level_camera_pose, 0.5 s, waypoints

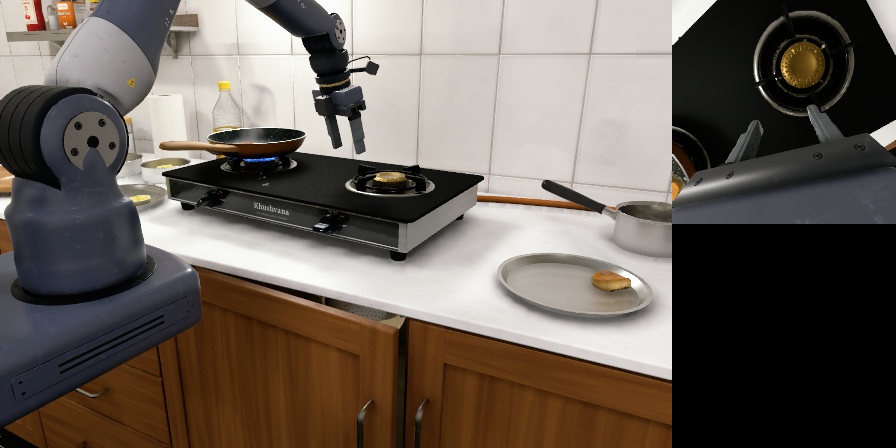R 22 198 1080, 20 97 15, 60 0 -80, 68. Base. Camera 1242, 0 33 95, 100 1 0
R506550520520597515560500420068 B500500500

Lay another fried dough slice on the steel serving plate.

R467545550511598514578500437068
